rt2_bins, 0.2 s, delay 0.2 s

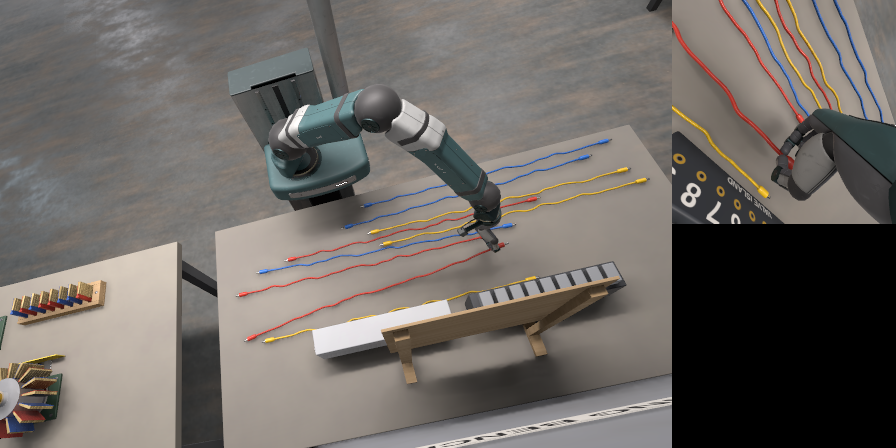R 435 482 909, 71 24 -66, -69 4 -72, 0, tips 17 38 107, 19 54 108, 7 45 63. Base. Camera 778 141 2004, -46 -7 -89, 20 96 -18

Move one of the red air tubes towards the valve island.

0 129 158 109 121 132 136 254 128 130 127 128 127 127 128 128 128 128 128 128
